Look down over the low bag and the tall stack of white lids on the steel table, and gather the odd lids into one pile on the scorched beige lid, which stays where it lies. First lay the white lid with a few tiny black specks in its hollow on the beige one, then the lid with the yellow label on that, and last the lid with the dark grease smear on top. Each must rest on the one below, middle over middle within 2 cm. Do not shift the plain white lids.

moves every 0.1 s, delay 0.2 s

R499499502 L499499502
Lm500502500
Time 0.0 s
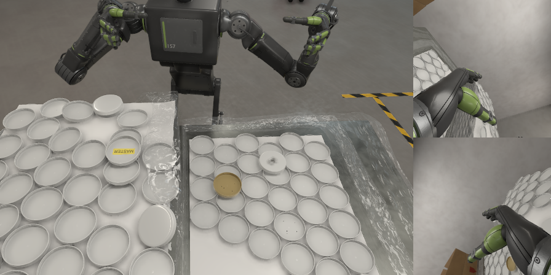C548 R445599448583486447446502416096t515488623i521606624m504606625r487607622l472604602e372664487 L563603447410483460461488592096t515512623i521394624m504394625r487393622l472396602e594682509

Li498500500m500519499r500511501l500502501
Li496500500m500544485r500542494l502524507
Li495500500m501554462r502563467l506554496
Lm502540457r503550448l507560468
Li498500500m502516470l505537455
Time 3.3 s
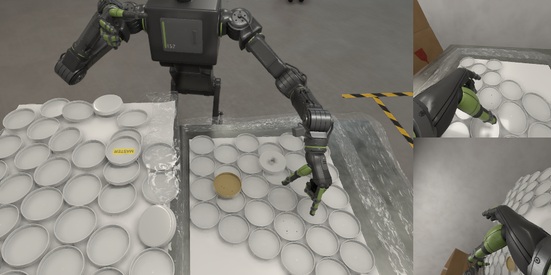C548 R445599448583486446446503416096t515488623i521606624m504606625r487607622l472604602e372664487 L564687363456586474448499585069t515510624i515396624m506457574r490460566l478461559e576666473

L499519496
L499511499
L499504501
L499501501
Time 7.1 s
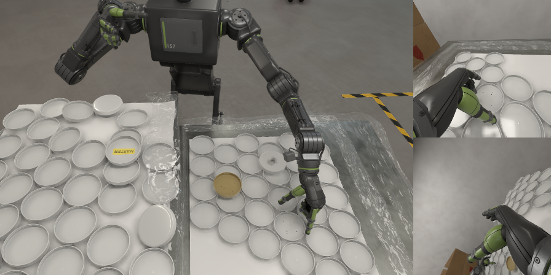C548 R445599448583486447446502416096t515488623i521606624m504606625r487607622l472604602e372664487 L563703356460588475447500585069t515510624i515396624m506457574r490460566l478461559e565668466

L499511501
L500506502
L499502502
R499499501
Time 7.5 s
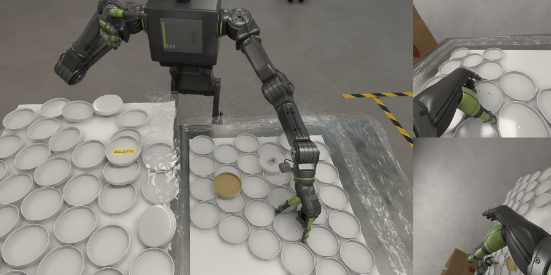C548 R445599448583486447446503416096t515488623i521606624m504606625r487607622l472604602e372664487 L562711355461588475446500584069t515510624i515396624m506457574r490460566l478461559e563668465

L499499502
hold
hold
hold
hold
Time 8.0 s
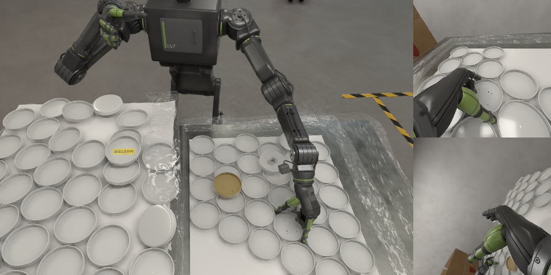C548 R445599448583486447446502416096t515488623i521606624m504606625r487607622l472604602e372664487 L562711355461588474446501584069t515510624i515396624m506457574r490460566l478461559e563669465

hold
Lt500492501i500508501
hold
Lt500495501
Lt500496501i500505501m500500499
Lt500491502i500509502m500500497r500499498l501499498
Lt500487503i500512503r500500497
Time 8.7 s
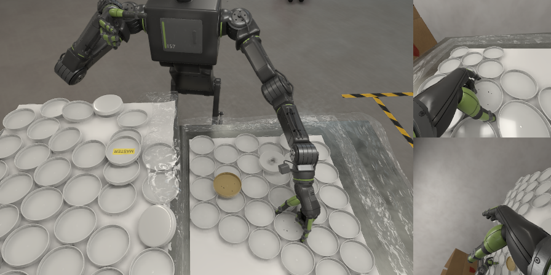C548 R445599448583486447446502416096t515488623i521606624m504606625r487607622l472604602e372664487 L562711355461588474446500584063t515507624i515401625m506457574r490460566l478461559e563669465

Lm500500497r500500497l501499497
Lt500486502i500514502m500500497r500500497
Lm500500497r500500497l500500498
Lm500500497r500500497l500500498
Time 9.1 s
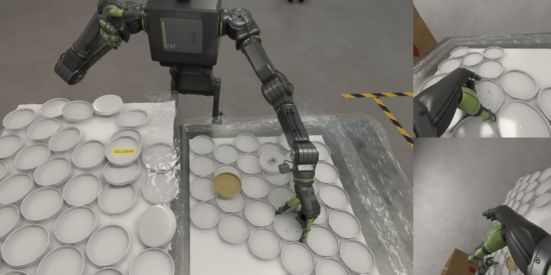C548 R445599448583486447446502416096t515488623i521606624m504606625r487607622l472604602e372664487 L562711355461588474446500584063t515507625i515401625m506456570r490460562l479460556e563669465

hold
L499497501m500500497r500500497l500499498
L499491501
L499483502m500500497r500499498l500499498
L498475503
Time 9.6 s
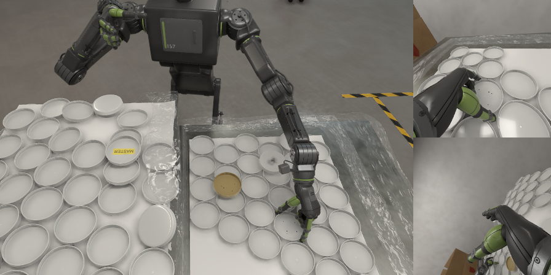C548 R445599448583486447446502416096t515488623i521606624m504606625r487607622l472604602e372664487 L562711355461588475446500584063t515507624i515401625m506456566r490460559l479459553e563668465

L494471506
L484470513m500499499r499499499l500499499
L474473520e516507512
L466480526501499501500
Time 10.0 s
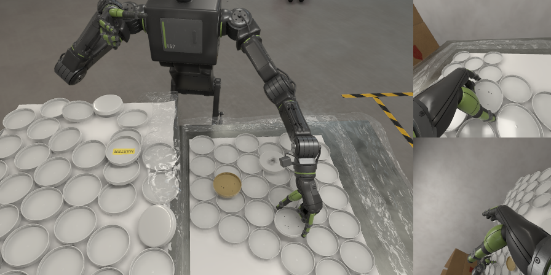C548 R445599448583486447446502416096t515488623i521606624m504606625r487607622l472604602e372664487 L560700356461588474446501584063t515507624i515401625m506456564r490459557l478459552e567668467

L461487530501499501500m500499499r500499499
L459493532
L458497532500500500500
L458500532500499500500
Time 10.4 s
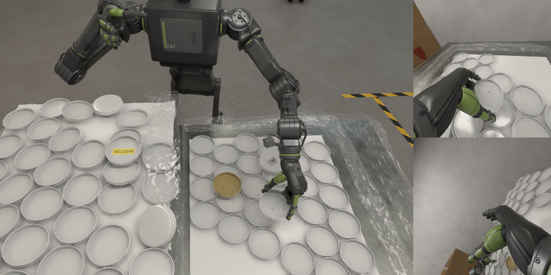C548 R445599448583486447446502416096t515488623i521606624m504606625r487607622l472604602e372664487 L546693368461588474445500583063t515507624i515401625m506455563r490458556l478458551e572674473

L458502531
L459504530e495511504
L463506528501500500500e494510503
L470509523e493510502
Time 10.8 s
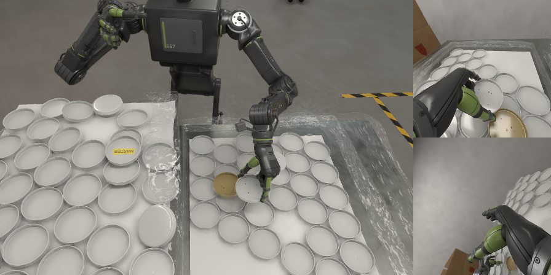C548 R445599448583486447446502416096t515488623i521606624m504606625r487607622l472604602e372664487 L529693381462588473443501582064t515507624i515401625m506455562r490458556l478458551e572680477

L478511517
L487512511
L494510505
L498506502
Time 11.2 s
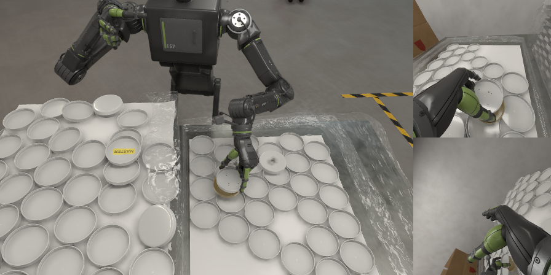C548 R445599448583486447446502416096t515488623i521606624m504606625r487607622l472604602e372664487 L518698390462588473443501582064t515507624i515401625m506455562r490458556l478458551e570684478

L500502501
hold
hold
hold
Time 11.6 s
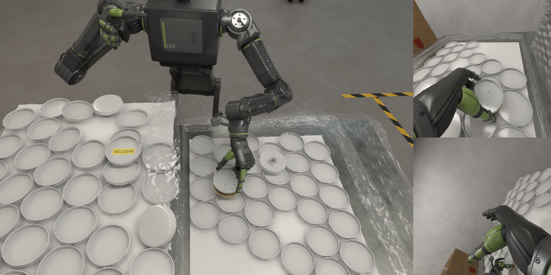C548 R445599448583486447446503416096t515488623i521606624m504606625r487607622l472604602e372664487 L517700390462588473443500582064t515507624i515401625m506455562r490458556l478458551e570685479

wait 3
L501499500
hold
L500499501
hold
hold
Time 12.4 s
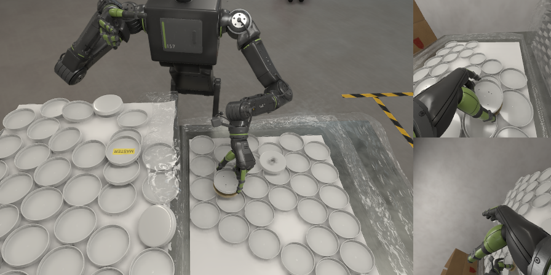C548 R445599448583486447446502416096t515488623i521606624m504606625r487607622l472604602e372664487 L517700390462588473443500582064t515507624i515401625m506455562r490458556l478458551e570685479

L499501501
L499505501
L499507501
L499505501
L499503501
hold
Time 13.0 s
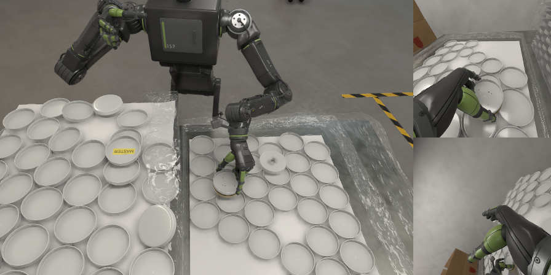C548 R445599448583486447446502416096t515488623i521606624m504606625r487607622l472604602e372664487 L517703390462588473443500582064t515507624i515401625m506455562r490458556l478458551e569686480

L500500501
hold
hold
Lt500487502i501512502r500499500
Lt500494501i500505501
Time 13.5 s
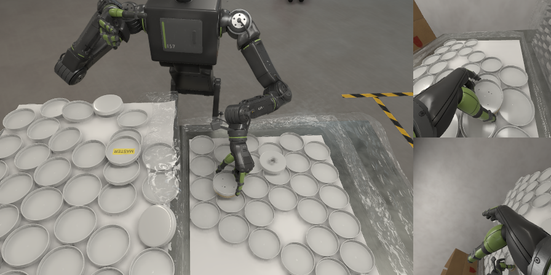C548 R445599448583486447446502416096t515488623i521606624m504606625r487607622l472604602e372664487 L516704390462588473443500582064t515507624i515401625m506455562r490458556l478458551e569686480

Lt500501500i500499500r500501500
Lt500502500i500498500r500501500
Lt500504499i500496499
Lt500504499i500494499m500501504r500501502l500501501
Lm500501506r500501506l501503503
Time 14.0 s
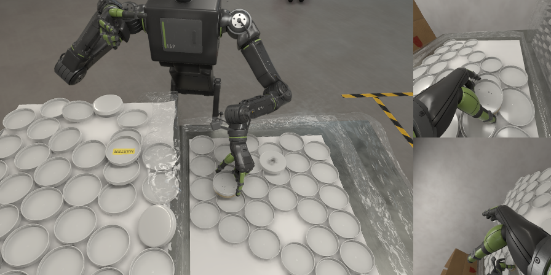C548 R445599448583486447446502416096t515488623i521606624m504606625r487607622l472604602e372664487 L516704390462588473443500582068t515509624i515399625m506455562r490458556l478458551e569686480

Li500498500m500500506l500501503
Lm500500506l501501505
Lm500501505r500500502l500501504
Lm500501504r500500502l500501504
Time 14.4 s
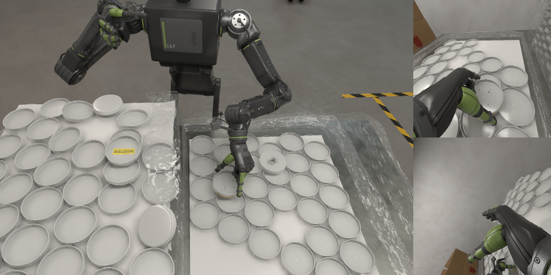C548 R445599448583486447446502416096t515488623i521606624m504606625r487607622l472604602e372664487 L516704390462588473443500582073t515513623i515394624m506455569r490459562l478460554e569686480

Lt500499500r500500502l500501502
Lr500500502
Lm500500501r500500502l501500501
hold
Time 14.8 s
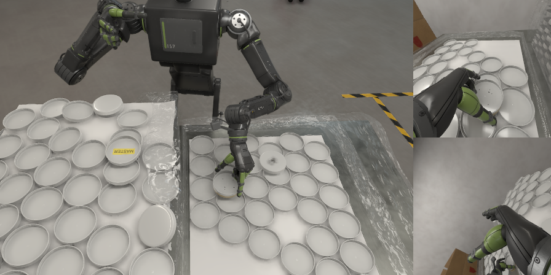C548 R445599448583486447446502416096t515488623i521606624m504606625r487607622l472604602e372664487 L517704390462588473443500582072t515512623i515394623m506456573r490459564l478461559e569686480

hold
L500491501
L500482501
L498472501
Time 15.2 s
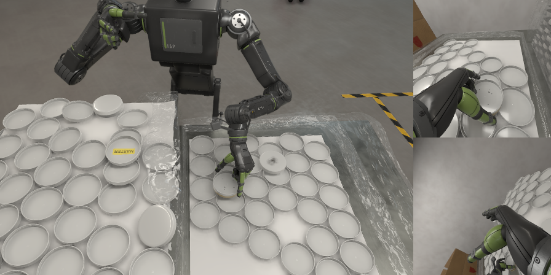C548 R445599448583486447446502416096t515488623i521606624m504606625r487607622l472604602e372664487 L517703390462588473443500582071t515512623i515394623m506456574r490459566l479461560e569686480

L497464501500500501500
L494455500500502501500e496481483
L493449500500503501500e495476481
L492446500501504502500
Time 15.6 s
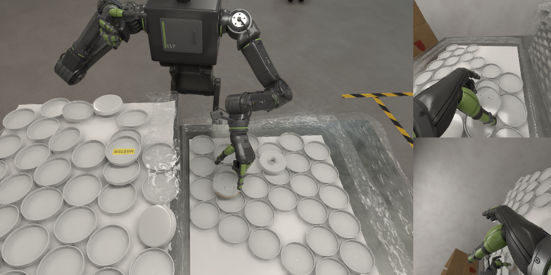C548 R445599448583486447446502416096t515488623i521606624m504606625r487607622l472604602e372664487 L515688390460588474444500583072t515512623i515394623m506456574r490459566l479461560e568680474

L491445500501505502500
L490445500500505502500
L490446499500504502500
L487447499501504502500
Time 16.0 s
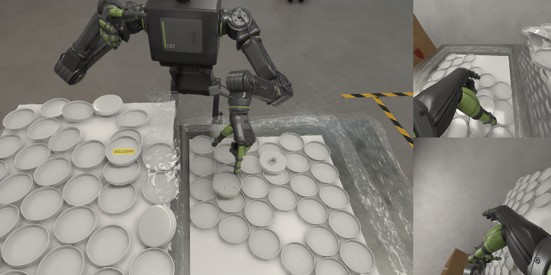C548 R445599448583486447446503416096t515488623i521606624m504606625r487607622l472604602e372664487 L511665390457587477450498586072t515512623i515394623m506456574r490459566l479461560e564669466

L483448499501505502500
L475452499500505503500
L468457498500504502500e474467485
L460465497500504502500
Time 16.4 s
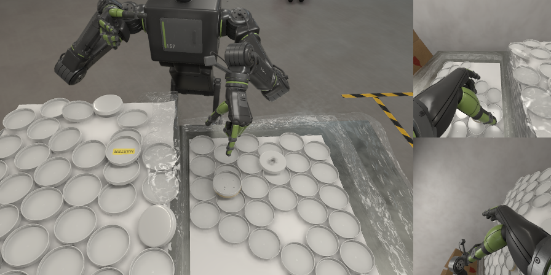C548 R445599448583486446446503416096t515488623i521606624m504606625r487607622l472604602e372664487 L504643389452586481456495590072t515512623i515394623m506456574r490459566l479461560e555656458

L454473497500504502500
L450482496500505502500
L448490496500505502500e468481495
Re499501501 L447496496500504503500e471482497
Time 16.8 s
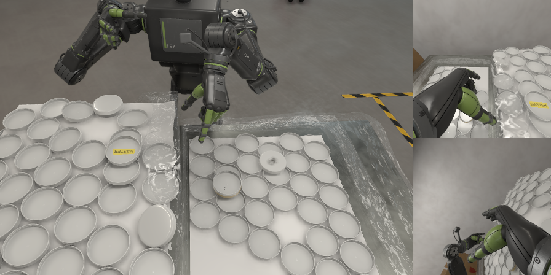C548 R445599448583486446446503416096t515488623i521606624m504606625r487607622l472604602e372664487 L484631388449585485462493592072t515512623i515394623m506456574r490459566l479461560e540644453

L448500496500504503500e468487499
L450506496500504502500e466494501
L453510496500503502500e467496502
L464516497500502501500
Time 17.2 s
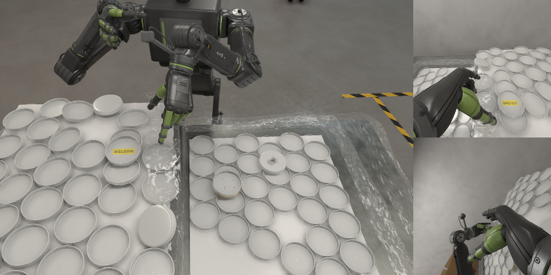C548 R445599448583486447446503416096t515488623i521606624m504606625r487607622l472604602e371664487 L461632386446583490469492595072t515512623i515394623m506456574r490459566l479461560e527638453

L475520499499501501500
L488520500
L497516501
L501508501
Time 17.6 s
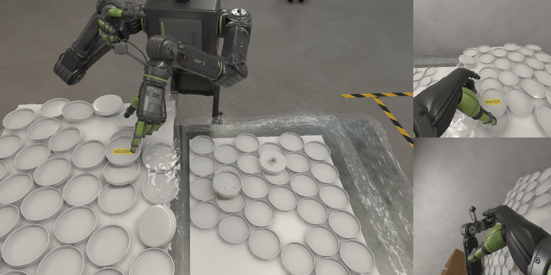C548 R444599448583486447446503416096t515488623i521606624m504606625r487607622l472604602e372663487 L448640385445583490471492595072t515512623i515394623m506456574r490459566l479461560e519641454

L502503501
hold
hold
hold
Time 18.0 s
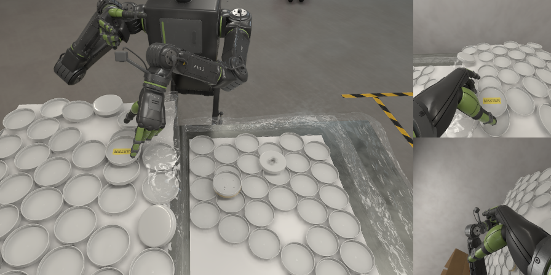C548 R445599448583486447446503416096t515488623i521606624m504606625r487607622l472604602e371663487 L448642385444583490471492595072t515512623i515394623m506456574r490459566l479461560e520643454

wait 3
L502499502
L503499502
hold
hold
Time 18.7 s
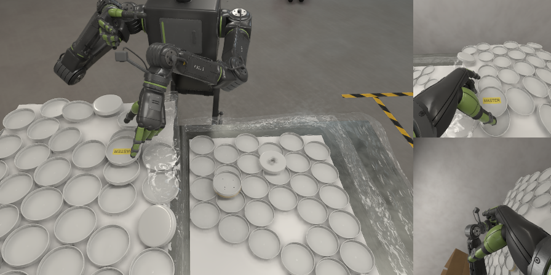C548 R445599448583486447446503416096t515488623i521606624m504606625r487607622l472604602e371663487 L449643385445583490471492595072t515512623i515394623m506456574r490459566l479461560e520643454

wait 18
L498504501
L494510501
L491516501
L490518501
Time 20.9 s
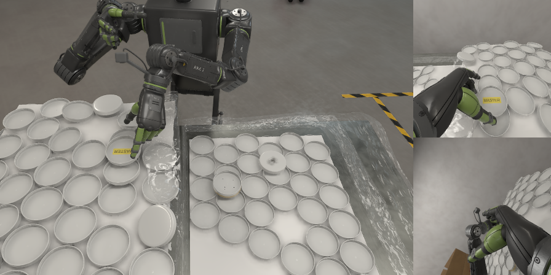C548 R445599448583486447446503416096t515488623i521606624m504606625r487607622l472604602e371663487 L447645385444583490471492595072t515512623i515394623m506456574r490459566l479461560e519644454

L492516501
L494514501
L497510501
L498506501
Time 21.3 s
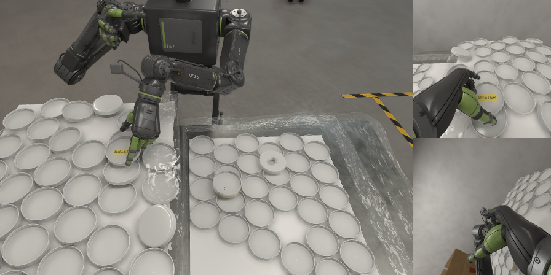C548 R444599448583486447446503416096t515488623i521606624m504606625r487607622l472604602e371663487 L443652385445583490471492595072t515512623i515394623m506456574r490459566l479461560e517649454

L499503501
L500502501
hold
hold
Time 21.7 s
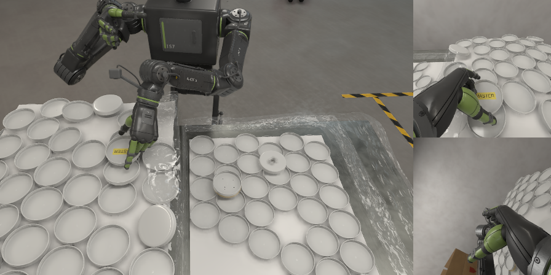C548 R445599448583486447446503416096t515488623i521606624m504606625r487607622l472604602e372663487 L442655384444583490471492595072t515512623i515394623m506456574r490459566l479461560e517650455

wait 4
Lt500490502i500511502
hold
Lt500491501i500509501
Lt500495501i500505501
Lt500490502i500510502m500500497r500500498l500500498
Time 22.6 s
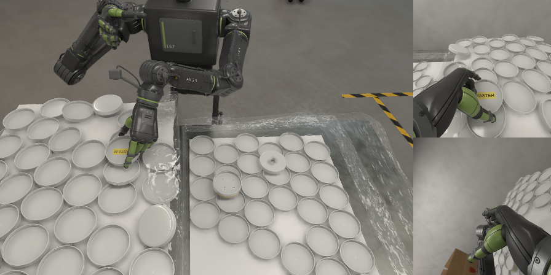C548 R445599448583486447446503416096t515488623i521606624m504606625r487607622l472604602e371663487 L442655384444583490471492595063t515507624i515401625m506456574r490459566l479461560e517650455

Lt500486503i500514503r500500497
Lm500500497l501500497
Lm500500497r500500497
Lm500500497r500500497l501499497
